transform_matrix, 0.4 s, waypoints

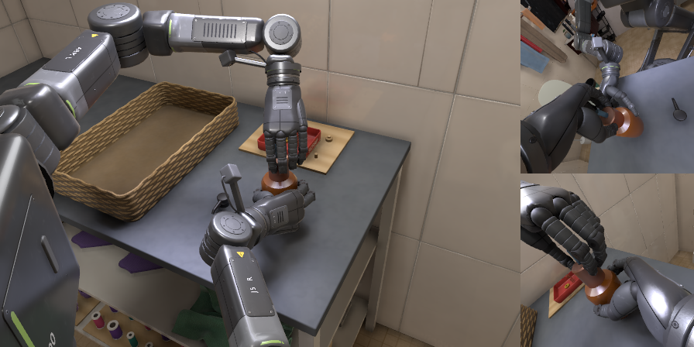R 421 318 893, 15 90 -42, 99 -16 0, 64, tips 16 8 124, 24 87 125, 6 87 125, -10 43 56, -22 42 51. L 420 321 969, 0 -1 -100, 30 95 -1, 32, tips 16 -23 124, 21 -71 125, 4 -70 125, -12 -65 122, -27 -67 109. Base. Camera 261 -326 1472, 15 77 -63, 97 -24 -7
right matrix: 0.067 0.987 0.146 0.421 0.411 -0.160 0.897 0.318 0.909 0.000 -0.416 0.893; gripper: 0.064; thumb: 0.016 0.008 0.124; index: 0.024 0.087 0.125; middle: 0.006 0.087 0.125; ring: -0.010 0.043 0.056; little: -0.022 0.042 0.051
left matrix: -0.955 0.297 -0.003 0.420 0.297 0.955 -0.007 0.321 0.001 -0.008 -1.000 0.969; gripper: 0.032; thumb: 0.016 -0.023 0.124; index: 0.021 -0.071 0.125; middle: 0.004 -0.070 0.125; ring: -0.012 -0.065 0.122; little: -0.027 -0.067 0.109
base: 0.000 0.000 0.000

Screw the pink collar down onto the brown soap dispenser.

right matrix: 0.070 0.986 0.153 0.420 0.421 -0.168 0.891 0.319 0.904 0.002 -0.427 0.892; gripper: 0.050; thumb: 0.017 0.057 0.111; index: 0.021 0.062 0.121; middle: 0.006 0.062 0.119; ring: -0.010 0.042 0.056; little: -0.022 0.041 0.051
left matrix: -0.972 0.237 -0.004 0.419 0.237 0.972 0.002 0.321 0.004 0.001 -1.000 0.969; gripper: 0.018; thumb: 0.016 -0.030 0.123; index: 0.021 -0.067 0.125; middle: 0.004 -0.068 0.125; ring: -0.013 -0.066 0.122; little: -0.027 -0.068 0.109
